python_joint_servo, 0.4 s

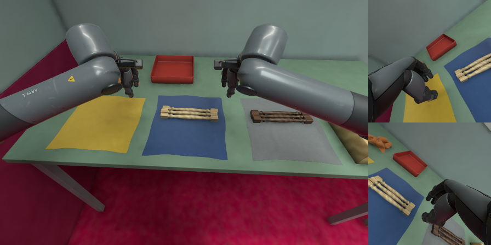R joints 55 64 -48 124 48 -82 67, 588 -145 186, 5 0 -100, 100 0 5, 34, tips 16 22 123, 26 72 125, 6 72 125, -15 72 121. L joints 49 65 -41 124 48 -83 64, 587 174 187, 5 -1 -100, -100 -2 -5, 34, tips 17 -22 124, 26 -72 125, 6 -72 125, -15 -72 121. Torso joints 584. Base. Head 0 49. Camera 128 0 537, 66 0 -75, 0 -100 0
right.servo_j([0.959, 1.118, -0.844, 2.156, 0.838, -1.432, 1.169])
right.gripper.move(0.034)
right.move_thumb(0.016, 0.022, 0.123)
right.move_index(0.026, 0.072, 0.125)
right.move_middle(0.006, 0.072, 0.125)
right.move_ring(-0.015, 0.072, 0.121)
left.servo_j([0.848, 1.139, -0.723, 2.169, 0.834, -1.445, 1.111])
left.gripper.move(0.034)
left.move_thumb(0.017, -0.022, 0.124)
left.move_index(0.026, -0.072, 0.125)
left.move_middle(0.006, -0.072, 0.125)
left.move_ring(-0.015, -0.072, 0.121)
torso.move(0.584)
base.move(0.000, 0.000, 0.000)
head.move(0.002, 0.849)

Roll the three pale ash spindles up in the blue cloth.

right.servo_j([0.965, 1.085, -0.867, 2.100, 0.818, -1.413, 1.156])
right.gripper.move(0.042)
right.move_thumb(0.016, 0.018, 0.123)
right.move_index(0.026, 0.076, 0.125)
right.move_middle(0.006, 0.076, 0.125)
right.move_ring(-0.015, 0.076, 0.121)
left.servo_j([0.873, 1.087, -0.761, 2.107, 0.808, -1.433, 1.098])
left.gripper.move(0.041)
left.move_thumb(0.017, -0.018, 0.124)
left.move_index(0.026, -0.076, 0.125)
left.move_middle(0.006, -0.076, 0.125)
left.move_ring(-0.015, -0.076, 0.121)
